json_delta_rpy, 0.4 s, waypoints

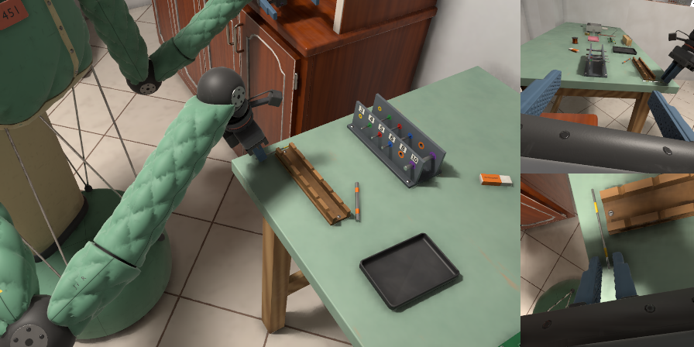R 614 55 820, 24 29 -93, 77 -64 0, 16. L 552 456 952, 72 -69 -7, -69 -71 -12, 110. Camera 878 -601 1526, -25 63 -74, 93 37 0

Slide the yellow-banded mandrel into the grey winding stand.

{"right": {"position": {"x": 0.2, "y": 0.5, "z": -4.4}}, "left": {"position": {"x": 0.2, "y": 0.0, "z": -0.2}, "rotation": {"roll": 0.0, "pitch": -0.1, "yaw": 0.0}}}
